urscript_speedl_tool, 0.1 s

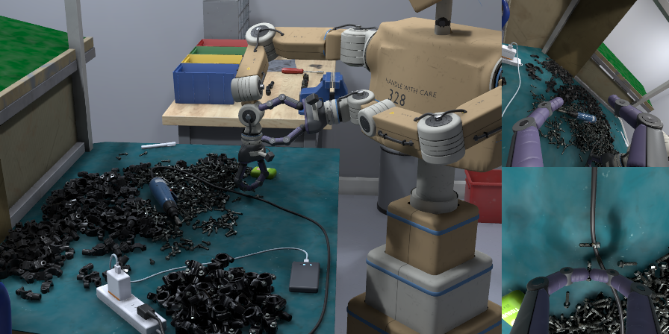R -4 862 2071, 0 100 0, -78 0 -63, 0, tips 0 -3 130, 0 13 130. L 31 563 1779, -98 18 8, -7 -70 71, 70, tips 0 44 146, 0 -43 146. Camera 877, 0 36 93, 100 1 0

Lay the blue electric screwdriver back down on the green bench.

speedl(in_tool([-0.010, -0.004, -0.002, 0.01, 0.01, -0.66]), a=5) # right
rq_move(255) # right
set_thumb([0.000, 0.000, 0.000]) # right
set_index([0.000, 0.000, 0.000]) # right
speedl(in_tool([0.000, 0.000, 0.000, 0.00, 0.00, 0.00]), a=5) # left
rq_move(113) # left
set_thumb([0.000, 0.000, 0.000]) # left
set_index([0.000, 0.000, 0.000]) # left
